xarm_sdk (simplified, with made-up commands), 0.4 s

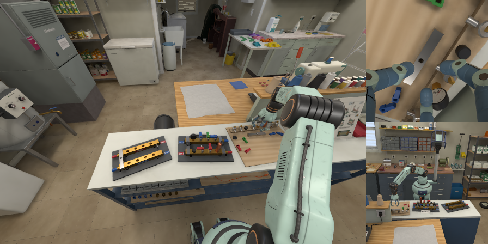R 528 -364 96, 0 0 -100, 100 0 0, 39, tips 0 -27 146, 25 13 147, -24 13 147. Base. Head -6 47. Camera 51 201 715, 68 -7 -73, -11 -99 0
arm.set_servo_cartesian([528.3, -363.9, 95.9, 180.0, 0.1, 90.0])
arm.set_gripper_position(235)
arm.move_thumb(0.0, -27.2, 146.3)
arm.move_index(24.6, 13.4, 147.1)
arm.move_middle(-24.3, 13.3, 147.1)
base.move(0.0, 0.0, 0.0)
head.move(-6.1, 47.0)

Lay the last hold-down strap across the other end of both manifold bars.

arm.set_servo_cartesian([529.3, -370.0, 66.9, 179.9, 0.3, 89.8])
arm.set_gripper_position(234)
arm.move_index(24.4, 13.4, 147.1)
arm.move_middle(-24.1, 13.3, 147.1)
base.move(0.0, 0.2, 0.0)
head.move(-6.2, 47.0)
